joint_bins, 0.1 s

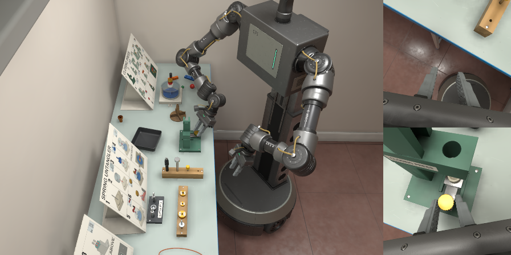R joints 35 31 -94 114 -15 -85 -69, 378 -133 47, 53 -3 -85, -7 -100 0, 30. L joints 57 39 -99 122 -63 -55 144, 389 204 94, 34 -9 -94, -27 -96 0, 36. Torso joints 857. Base. Camera 1102 979 1404, -37 -60 -71, -85 52 1

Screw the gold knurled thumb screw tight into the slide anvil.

126 127 132 126 127 128 125 69 128 128 128 128 128 128 128 82 128 128 128 128
